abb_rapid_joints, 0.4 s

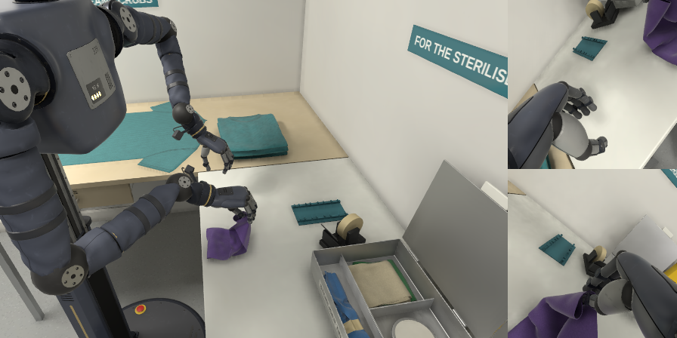R joints 4 11 -60 100 -40 -53 61, 424 59 968, 39 11 -92, 88 26 40, 0, tips 14 36 126, 21 51 126, 4 49 126, -12 47 122, -27 49 110. L joints 20 79 -87 124 -21 -41 97, 294 309 953, 0 0 -100, -99 16 0, 45, tips 15 -17 124, 21 -77 125, 4 -76 125, -12 -77 121, -28 -80 109. Torso joints 937. Base. Camera 496 -663 1611, -6 83 -56, 100 6 -1
T_ROB_R: MoveAbsJ [4.2,11.1,-59.7,99.8,-40.4,-52.8,60.7], vmax, fine, tool0;
T_ROB_R: g_MoveTo 0.0;
T_ROB_R: Set_thumb [14.5,35.9,125.7];
T_ROB_R: Set_index [21.0,51.2,125.9];
T_ROB_R: Set_middle [4.2,49.4,126.4];
T_ROB_R: Set_ring [-12.3,47.0,121.9];
T_ROB_R: Set_little [-27.1,49.0,109.7];
T_ROB_L: MoveAbsJ [19.8,79.2,-86.5,124.1,-20.8,-40.9,96.8], vmax, fine, tool0;
T_ROB_L: g_MoveTo 44.6;
T_ROB_L: Set_thumb [15.2,-16.9,124.0];
T_ROB_L: Set_index [20.6,-76.7,125.3];
T_ROB_L: Set_middle [4.1,-76.4,124.8];
T_ROB_L: Set_ring [-12.5,-77.3,121.5];
T_ROB_L: Set_little [-27.9,-79.7,109.5];
Set_torso [937.4];
Set_base [0.0,0.0,0.0];

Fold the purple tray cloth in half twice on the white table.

T_ROB_R: MoveAbsJ [4.2,11.1,-59.8,99.9,-40.6,-52.8,60.8], vmax, fine, tool0;
T_ROB_R: Set_thumb [15.7,49.1,121.7];
T_ROB_R: Set_index [20.3,43.3,123.6];
T_ROB_R: Set_middle [4.5,45.0,124.3];
T_ROB_L: g_MoveTo 44.5;
T_ROB_L: Set_thumb [15.3,-17.4,124.0];
T_ROB_L: Set_index [20.5,-76.3,125.2];
T_ROB_L: Set_middle [4.1,-75.9,124.8];
T_ROB_L: Set_ring [-12.4,-77.2,121.5];
T_ROB_L: Set_little [-27.9,-79.9,109.5];
Set_base [0.1,0.0,0.0];
